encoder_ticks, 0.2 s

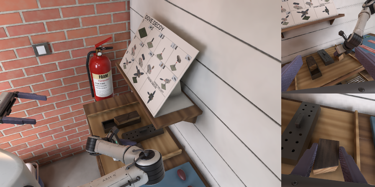R joints 92 46 -118 120 -145 95 127, 509 -324 54, 57 -52 -64, -68 -73 0, 51. L joints 16 36 6 136 -85 67 -22, 397 89 296, 37 -91 -17, -93 -37 -4, 128. Torso joints 358. Camera -29 -520 901, 72 24 -64, 33 -94 2
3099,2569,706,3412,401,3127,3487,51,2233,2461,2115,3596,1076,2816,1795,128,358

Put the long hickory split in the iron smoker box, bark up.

3109,2567,721,3411,424,3144,3485,43,2233,2461,2115,3596,1076,2816,1795,128,358
